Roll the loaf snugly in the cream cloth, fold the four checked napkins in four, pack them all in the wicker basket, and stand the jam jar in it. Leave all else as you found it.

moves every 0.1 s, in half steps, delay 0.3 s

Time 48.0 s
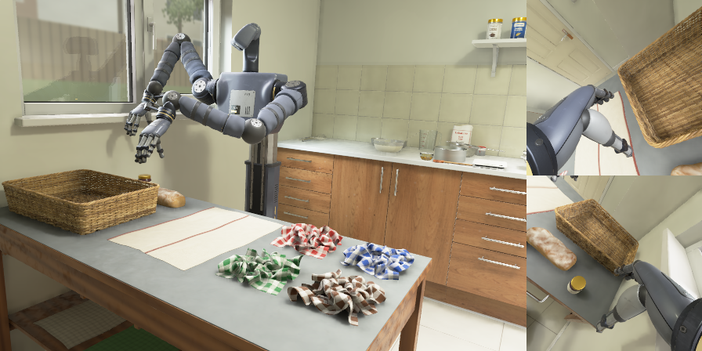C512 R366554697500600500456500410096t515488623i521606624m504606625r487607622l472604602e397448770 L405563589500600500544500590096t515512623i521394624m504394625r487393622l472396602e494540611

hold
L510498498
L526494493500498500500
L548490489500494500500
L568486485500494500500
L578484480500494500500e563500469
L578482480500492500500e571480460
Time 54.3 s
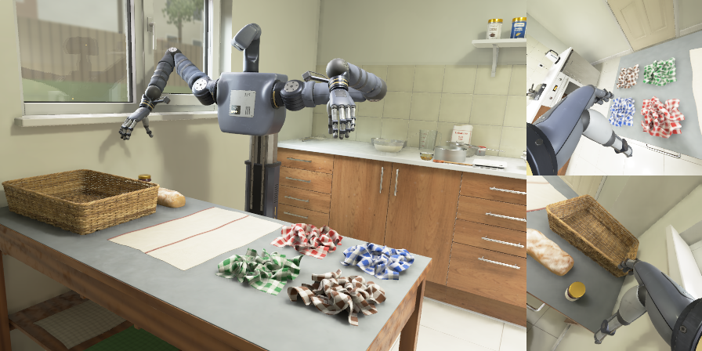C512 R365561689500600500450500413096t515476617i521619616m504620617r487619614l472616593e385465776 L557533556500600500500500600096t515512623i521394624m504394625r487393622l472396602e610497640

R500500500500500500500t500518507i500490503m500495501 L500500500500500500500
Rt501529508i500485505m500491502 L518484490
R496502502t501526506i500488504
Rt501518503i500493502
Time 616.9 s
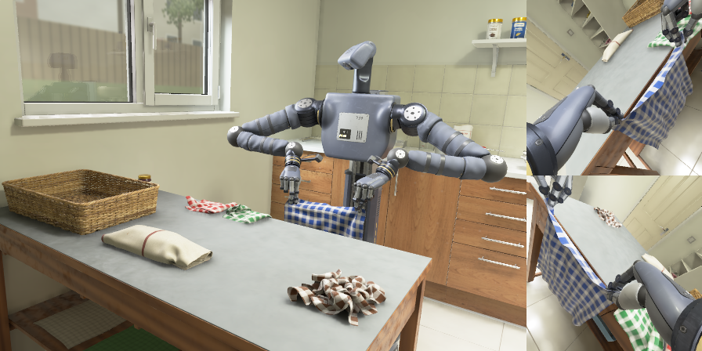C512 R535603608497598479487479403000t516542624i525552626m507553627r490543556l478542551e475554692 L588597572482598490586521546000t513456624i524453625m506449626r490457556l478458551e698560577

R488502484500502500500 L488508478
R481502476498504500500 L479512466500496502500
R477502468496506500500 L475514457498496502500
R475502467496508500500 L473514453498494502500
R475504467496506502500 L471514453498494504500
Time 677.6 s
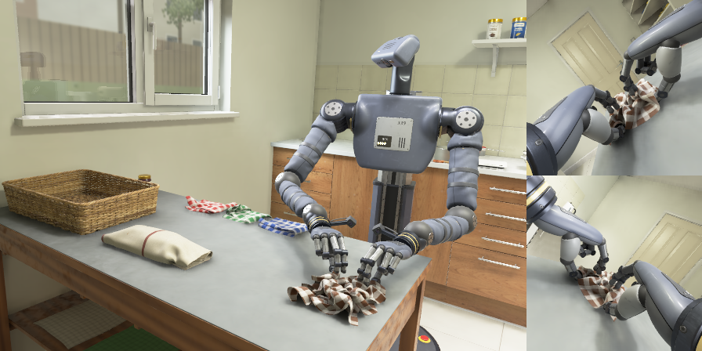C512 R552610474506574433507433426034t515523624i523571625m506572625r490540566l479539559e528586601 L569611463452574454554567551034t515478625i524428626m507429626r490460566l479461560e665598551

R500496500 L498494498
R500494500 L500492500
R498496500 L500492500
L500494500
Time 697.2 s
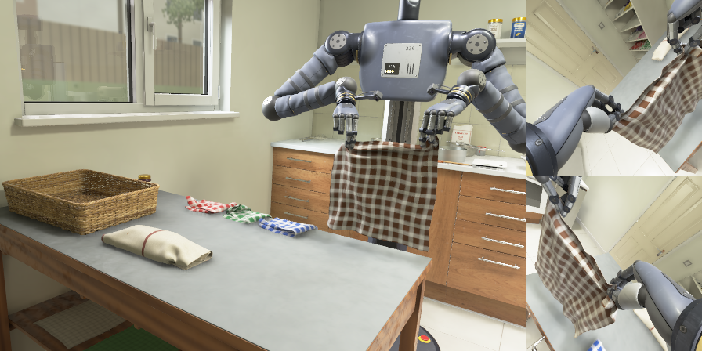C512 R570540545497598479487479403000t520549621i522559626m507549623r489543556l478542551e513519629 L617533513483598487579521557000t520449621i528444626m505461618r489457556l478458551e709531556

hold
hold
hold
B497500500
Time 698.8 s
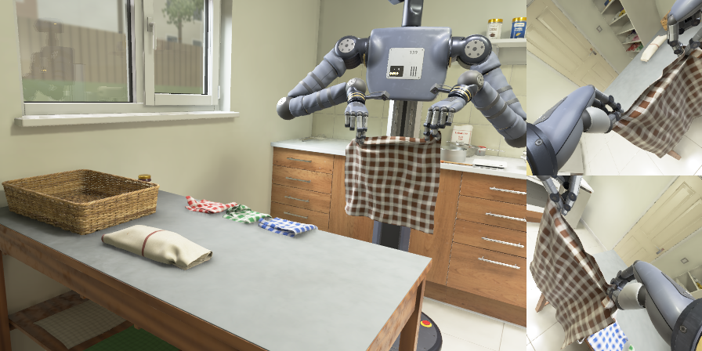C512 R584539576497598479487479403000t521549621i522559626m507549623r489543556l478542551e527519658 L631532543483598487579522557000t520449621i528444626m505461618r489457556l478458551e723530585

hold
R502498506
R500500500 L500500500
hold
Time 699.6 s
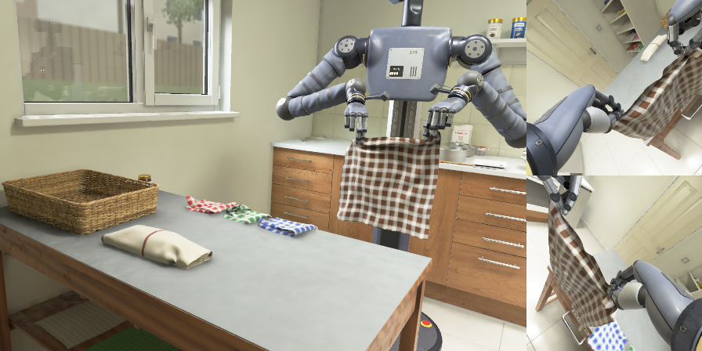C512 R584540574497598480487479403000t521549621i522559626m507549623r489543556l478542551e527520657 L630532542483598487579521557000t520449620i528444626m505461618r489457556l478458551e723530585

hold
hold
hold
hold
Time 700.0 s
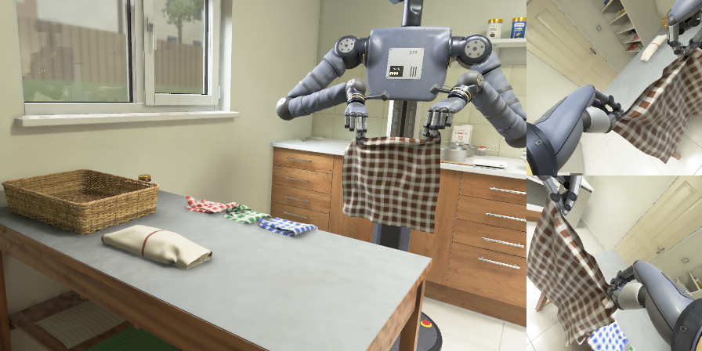C512 R584540574497598480487479403000t521549621i522559626m507549623r489543556l478542551e527520657 L630532542483598487579521557000t520449620i528444626m505461618r489457556l478458551e723530585

hold
hold
hold
hold
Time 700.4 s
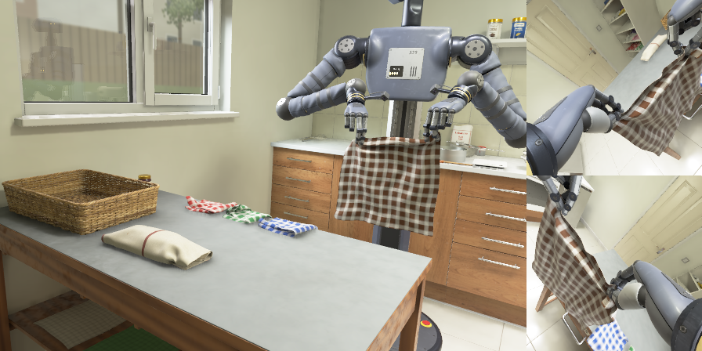C512 R584540574497598480487479403000t521549621i522559626m507549623r489543556l478542551e527520657 L630532542483598487579521557000t520449620i528444626m505461618r489457556l478458551e723530585

hold
hold
hold
hold
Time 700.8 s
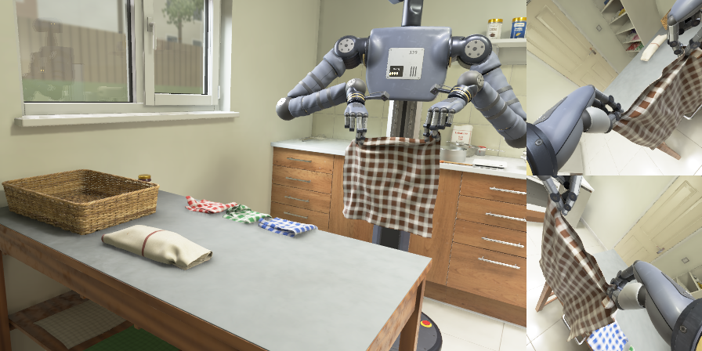C512 R584540574497598480487479403000t521549621i522559626m507549623r489543556l478542551e527520657 L630532542483598487579521557000t520449620i528444626m505461618r489457556l478458551e723530585

hold
hold
hold
hold
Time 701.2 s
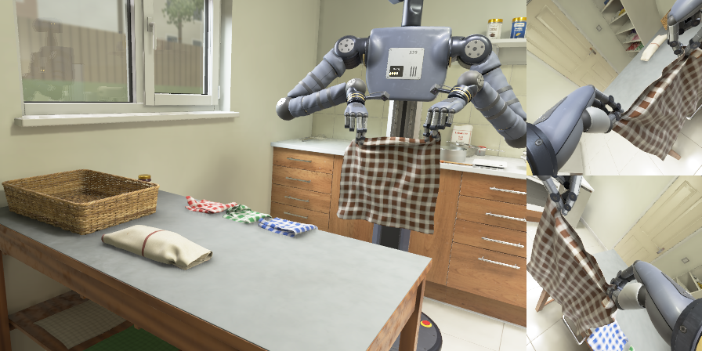C512 R584540574497598480487479403000t521549621i522559626m507549623r489543556l478542551e527520657 L630532542483598487579521557000t520449620i528444626m505461618r489457556l478458551e723530585

hold
hold
hold
hold
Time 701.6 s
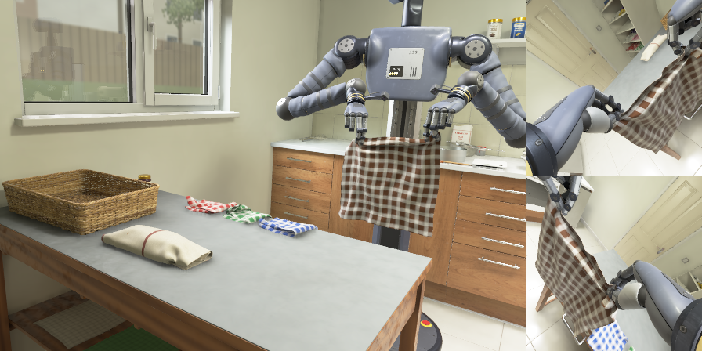C512 R584540574497598480487479403000t521549621i522559626m507549623r489543556l478542551e527520657 L630532542483598487579521557000t520449620i528444626m505461618r489457556l478458551e723530585

hold
hold
hold
hold
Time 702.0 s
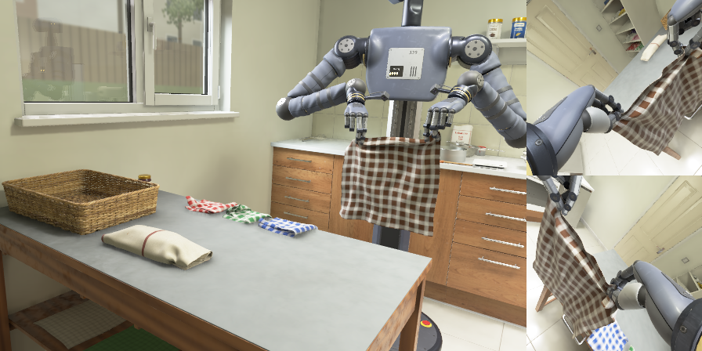C512 R584540574497598480487479403000t521549621i522559626m507549623r489543556l478542551e527520657 L630532542483598487579521557000t520449620i528444626m505461618r489457556l478458551e723530585

hold
hold
hold
hold
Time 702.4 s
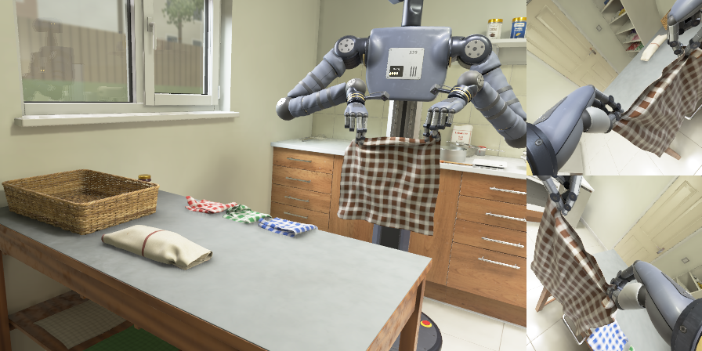C512 R584540574497598480487479403000t521549621i522559626m507549623r489543556l478542551e527520657 L630532542483598487579521557000t520449620i528444626m505461618r489457556l478458551e723530585

hold
hold
hold
hold
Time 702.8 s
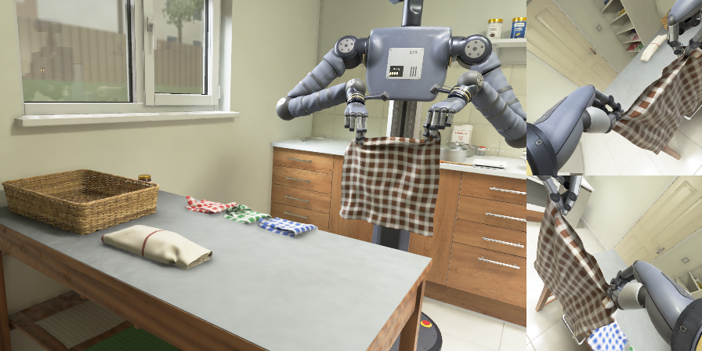C512 R584540574497598480487479403000t521549621i522559626m507549623r489543556l478542551e527520657 L630532542483598487579521557000t520449620i528444626m505461618r489457556l478458551e723530585

hold
hold
hold
hold
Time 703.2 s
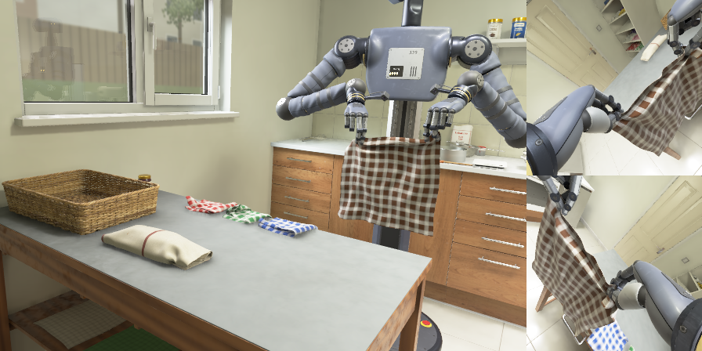C512 R584540574497598480487479403000t521549621i522559626m507549623r489543556l478542551e527520657 L630532542483598487579521557000t520449620i528444626m505461618r489457556l478458551e723530585

hold
hold
R500504500 L500504500
R500514500e498512502 L500514500e500514500
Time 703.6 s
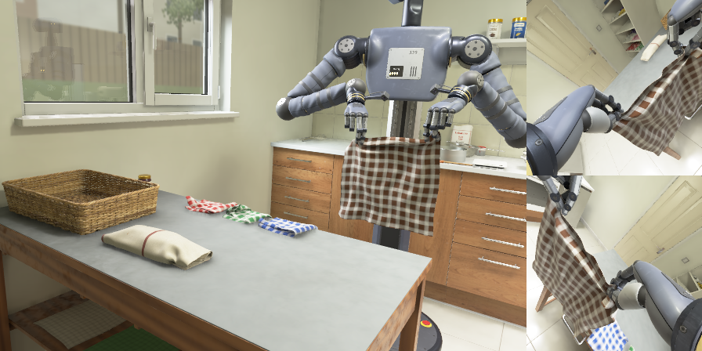C512 R584540574497598480487479403000t521549621i522559626m507549623r489543556l478542551e527520657 L630532542483598487579521557000t520449620i528444626m505461618r489457556l478458551e723530585

R500524502e498524500 L500524500e500526500
R498532502e498534500 L500532500e500536498
R498538500e500540502 L500538500e502538500
R498548500e500542504 L500548500e504542504
R500552500e500542506 L502552500e504542508
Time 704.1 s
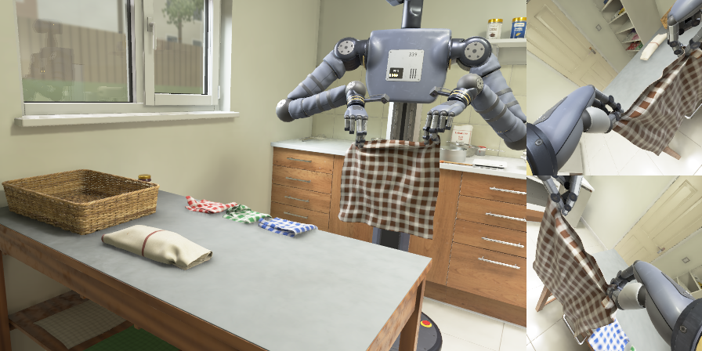C512 R584543574497598480487479403000t520549621i522559626m507549623r489543556l478542551e527522657 L630535542483598487579521557000t520449620i528444626m505461618r489457556l478458551e723533585

R500548500e500542504 L502546500e502542504
R500542500e500540502 L500542500e502540500
R498540500e498540502 L500540500e502540500
R498538500e498540500 L500538500e500540500
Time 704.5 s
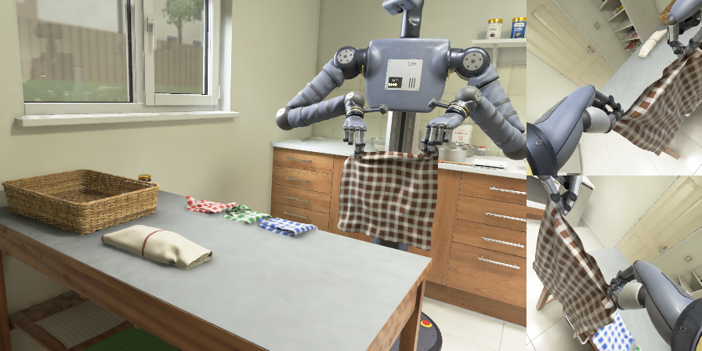C512 R584552574497598480487479403000t521549621i522559626m507549623r489543556l478542551e528531658 L630545542483598487580521557000t520449620i528444626m505461618r489457556l478458551e723542586

R500540500e498540500 L502540500e500540500
R500540500e498540500 L502540500e500540500
R500542500e500540502 L502542500e502540500
R498540500e500540500 L500540500e500540498
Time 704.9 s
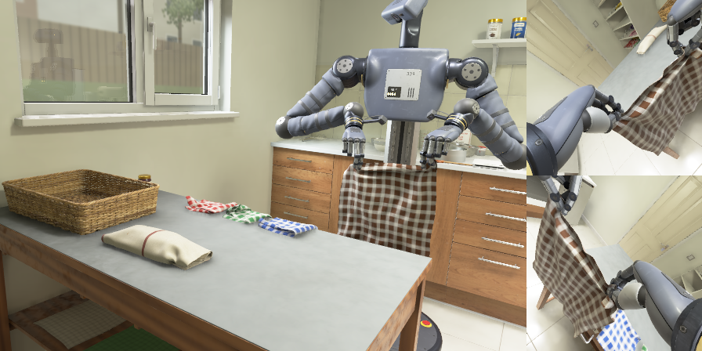C512 R583561574497598480487479403000t521549621i522559626m507549623r489543556l478542551e528540658 L630554542483598487579521557000t520449620i528445626m505461618r489457556l478458551e723551586

R498538500e498540500 L500538500e500540498
R498540500e498540500 L500540498e500540500
R500540500e500540500 L500540498e500540500
R500538502e500540500 L500538500e500540498
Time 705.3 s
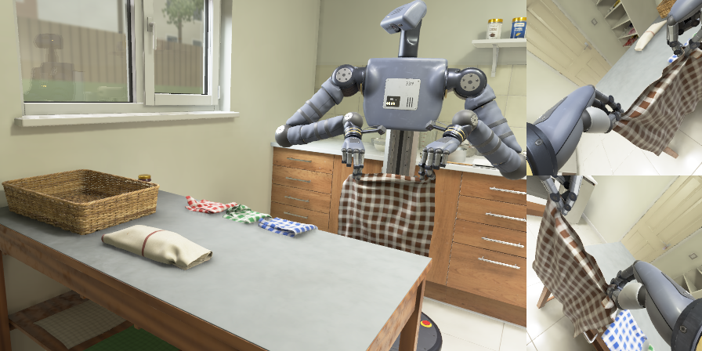C512 R584570574497598480487479403000t520549621i522559626m507549623r489543556l478542551e528549658 L630563542483598487579521557000t520449620i528445626m505461618r489457556l478458551e724559586

R500538500e498540500 L502538500e500540500
R500542500e498540500 L502542500e502540500
R500542500e498540500 L500542500e502542500
R498540500e498540500 L500540500e500542498
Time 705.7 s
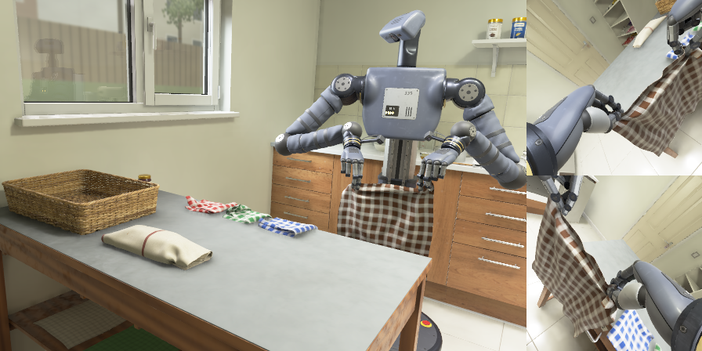C512 R584578574497598480487479403000t520549621i522559626m507549623r489543556l478542551e528557658 L630570542483598487579521557000t520449620i528445626m505461618r489457556l478458551e723568586

R498540500e500540502 L500540500e500542500
R500540500e500540502 L500540500e500540500
R500540502e500540502 L502540500e502540500
R500540502e498540500 L502540500e502540500
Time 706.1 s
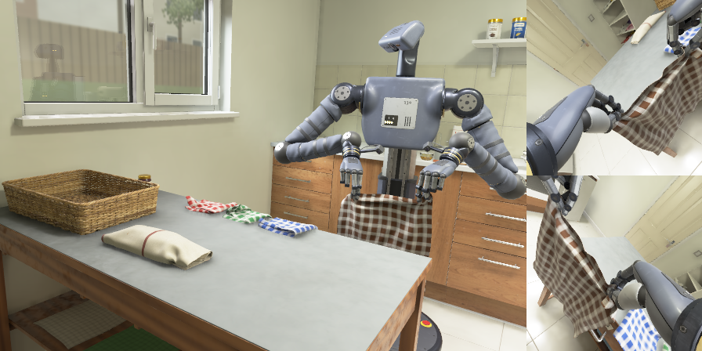C512 R584587574497598480487479403000t520549621i522559626m507549623r489543556l478542551e528566658 L630579542483598487579521557000t520449620i528445626m505461618r489457556l478458551e723577586

R500538500e498540500 L500538500e500540498
R498532500e498538496 L500532500e498538494
R498524500e498534494 L500524500e496534492
R500514500e498520496 L500514500e498522496
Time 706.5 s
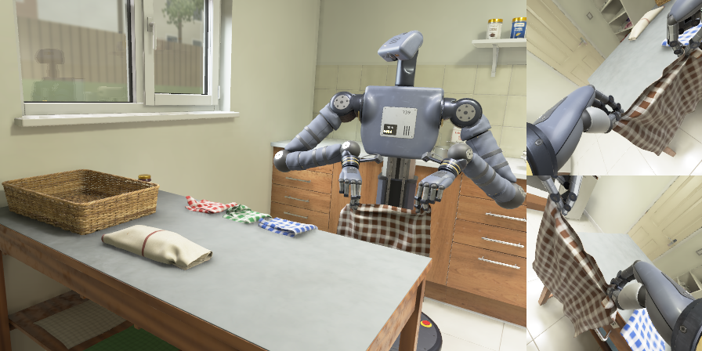C512 R584595574497598480487479403000t521549621i522559626m507549623r489543556l478542551e528575658 L630588542483598487580521557000t520449620i528445626m505461618r489457556l478458551e723586586

Re498508500
R500502502 L502500500
R500502502
hold
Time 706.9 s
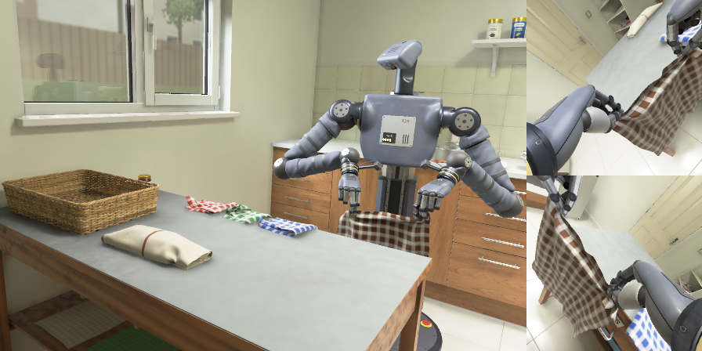C512 R583602574497598480487479403000t520549621i522559626m507549623r489543556l478542551e527582657 L630595542483598487580521557000t520449620i528445626m505461618r489457556l478458551e723593585

hold
hold
hold
hold
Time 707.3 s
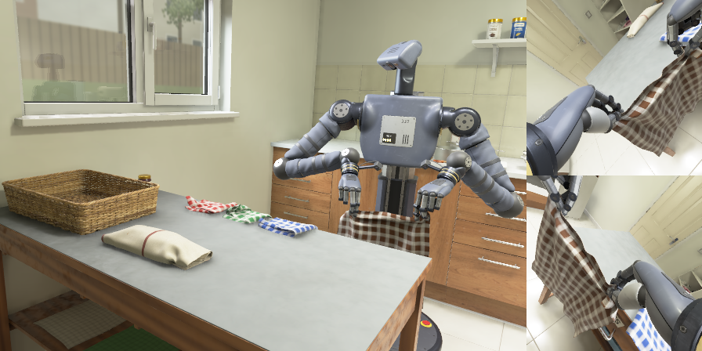C512 R584602574497598480487479403000t521549621i522559626m507549623r489543556l478542551e527582657 L630595542483598487579521557000t520449620i528445626m505461618r489457556l478458551e723593585

hold
R494502494 L494504490
R486502486498502500500 L484510478500500502500
R477504476498504500500 L473516467498498502500
